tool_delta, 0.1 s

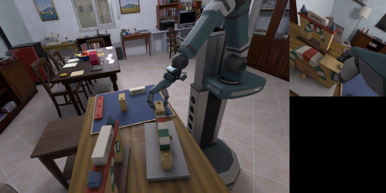R 32 415 558, 0 96 -29, -100 -1 -3, 34, tips 15 22 124, 21 70 125, 4 71 125. Base. Camera 589, -5 53 85, 100 9 0

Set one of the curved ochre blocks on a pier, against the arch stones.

R499500502500500500485t502525492i499482495m501491498
